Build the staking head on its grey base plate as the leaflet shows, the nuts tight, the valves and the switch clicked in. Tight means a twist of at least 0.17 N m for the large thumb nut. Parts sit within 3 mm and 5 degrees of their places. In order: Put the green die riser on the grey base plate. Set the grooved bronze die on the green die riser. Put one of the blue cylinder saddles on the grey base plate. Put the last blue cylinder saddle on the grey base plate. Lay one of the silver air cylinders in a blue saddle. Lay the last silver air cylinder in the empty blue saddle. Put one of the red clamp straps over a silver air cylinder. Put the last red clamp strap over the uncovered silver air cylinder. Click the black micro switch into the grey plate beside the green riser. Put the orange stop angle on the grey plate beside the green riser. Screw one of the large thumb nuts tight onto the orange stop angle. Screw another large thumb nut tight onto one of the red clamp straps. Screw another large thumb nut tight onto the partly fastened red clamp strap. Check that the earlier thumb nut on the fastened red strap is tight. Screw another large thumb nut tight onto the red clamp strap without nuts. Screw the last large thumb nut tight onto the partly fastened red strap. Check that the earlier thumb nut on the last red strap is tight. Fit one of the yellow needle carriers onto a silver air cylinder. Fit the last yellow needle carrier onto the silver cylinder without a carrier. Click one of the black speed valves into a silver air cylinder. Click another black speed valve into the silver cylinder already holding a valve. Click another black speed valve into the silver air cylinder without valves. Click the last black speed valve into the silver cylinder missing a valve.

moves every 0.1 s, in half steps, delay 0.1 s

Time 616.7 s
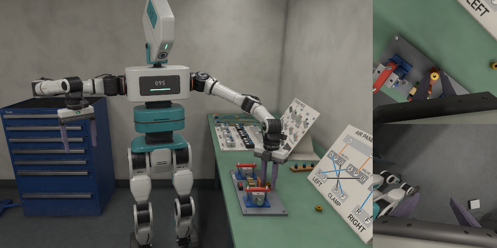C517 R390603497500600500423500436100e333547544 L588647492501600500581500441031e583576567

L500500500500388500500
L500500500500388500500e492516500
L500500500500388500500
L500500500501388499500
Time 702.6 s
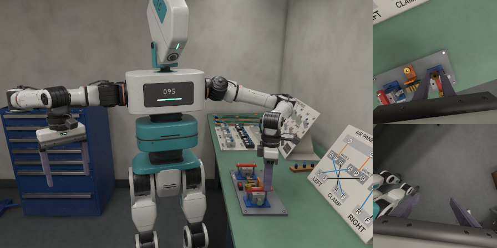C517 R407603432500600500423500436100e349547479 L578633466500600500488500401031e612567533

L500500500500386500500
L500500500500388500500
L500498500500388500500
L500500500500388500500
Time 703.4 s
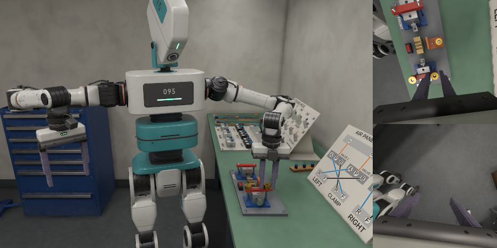C517 R407603432500600500423500436100e349547479 L578633466500600500600500503031e611569534

L500500500500388500500e500500500
L500500500500388500500
L500498500500386500500
L500498500500386500500
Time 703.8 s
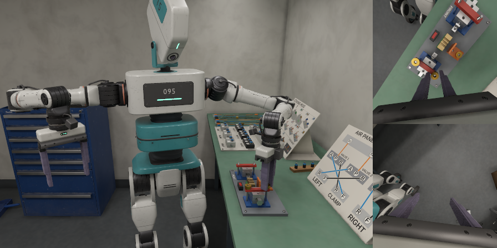C517 R407603432500600500423500436100e349547479 L578633466500600500563500577031e611570534

L500500500500388500500
L500500500500388500500
L500500500500388500500
L500500500500398500500
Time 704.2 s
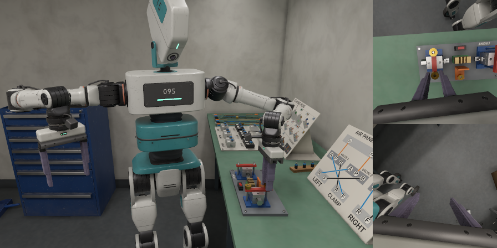C517 R407603432500600500423500436100e349547479 L578633466500600500483500598031e611571534

L500500500500416500483
L499500499500452500500
L499500499500484500500
hold
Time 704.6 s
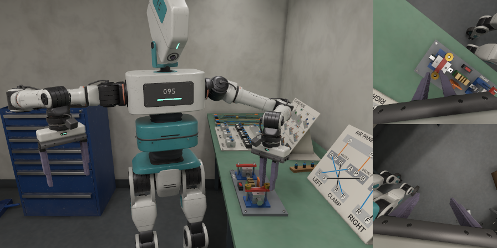C517 R407603432500600500423500436100e349547479 L578633466500600500430500571031e610573534

hold
hold
L501500501500506500500
L501500501500536500500
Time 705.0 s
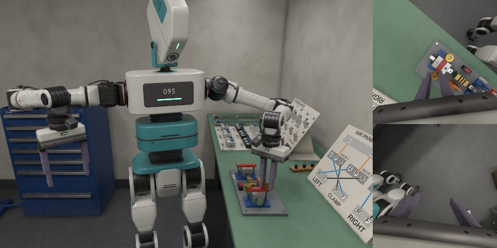C517 R407603432500600500423500436100e349547479 L578633466500600500429500570024e610573534

L501500501500570500500
L501500501500594500500
L503500500500606500500
L501500499500612500500
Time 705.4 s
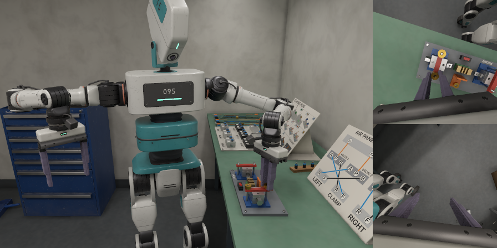C517 R407604432500600500423500436100e349547479 L578633466500600500468500595024e611572534

L501500499500612500500
L501500499500612500500
L501500499500614500500
L501500499500614500500
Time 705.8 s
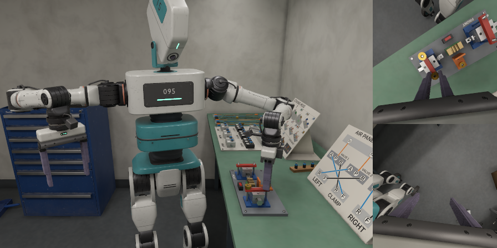C517 R407603432500600500424500436100e349547479 L578633466500600500550500587024e611571534

L501500499500612500500
L501500499500612500500
L501500499500612500500
L501500499500614500500
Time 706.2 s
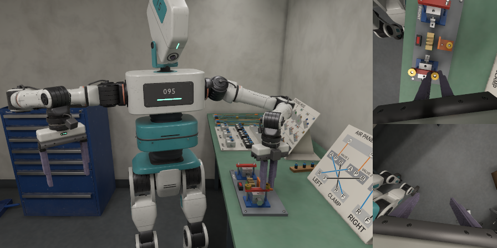C517 R407603432500600500423500436100e349547479 L578633466500600500598500519024e611570534

L501500499500614500500e503488497
L500500497500612500500
L500500497500612500500
L499500499500614500500
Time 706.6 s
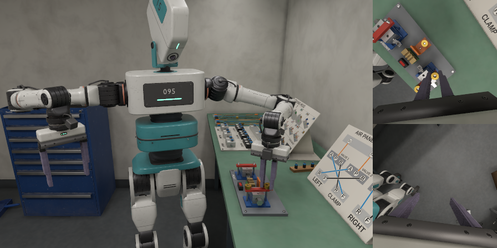C517 R407604432500600500423500436100e349547479 L578633466500600500578500438024e612568533

L499500499500614500500
L499500499500612500500
L499500499500612500500
L500500500500614500500
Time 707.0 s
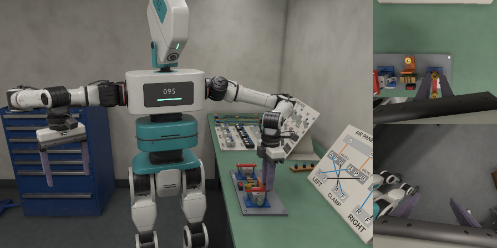C517 R407603432500600500423500436100e349547479 L578633466500600500504500400024e612567533

L500500500500614500500
L500500500500612500500
L500500500501612501500
L500500500501614501500
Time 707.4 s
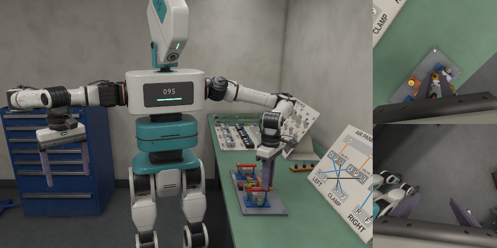C517 R407603432500600500423500436100e349547479 L578633466500600500427500432024e612566533

L500500500500612500500
L500500500500600500500
L500500500500584500500
L500500500500550500500
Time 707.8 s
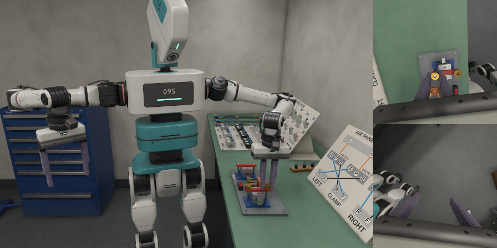C517 R407603432500600500423500436100e349547479 L578633466500600500400500507024e612565533

hold
L501500501500502500500
hold
L501500501500500500510
L500500500500500500507
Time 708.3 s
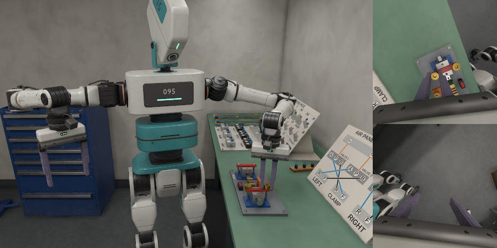C517 R407604432500600500423500436100e349547479 L578633466500600500404500529024e612565533

hold
hold
hold
L500500500
L500500500500494500500
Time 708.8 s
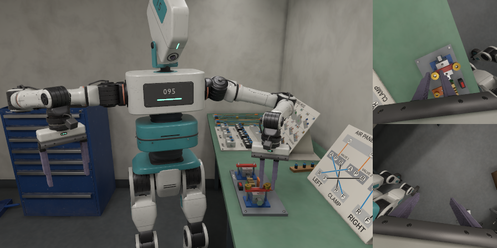C517 R407603432500600500423500436100e349547479 L578633466500600500404500529031e612565533

L500500500500464500500
L500500500500430500500
L500500500500406500500
L500500500500394500500
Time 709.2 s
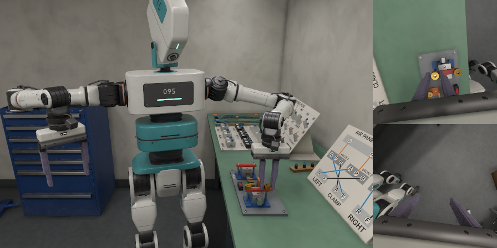C517 R407603432500600500423500436100e349547479 L578633466500600500400500492031e612566533

L500500500500390500500e501496501
L500500500500388500500
L500500500500386500500
L500500500500388500500
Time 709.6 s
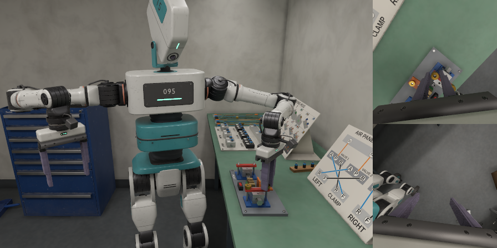C517 R407603432500600500423500436100e349547479 L578633466500600500439500421031e612566533

L500500500500388500500
L500500500500386500500
L500500500500386500500
L500500500500388500500
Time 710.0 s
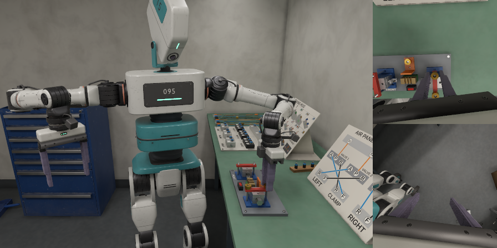C517 R407603432500600500423500436100e349547479 L578633466500600500521500402031e612567533

L500500500500388500500
L500500500500388500500
L499500501500388500500
L500500500499388499500
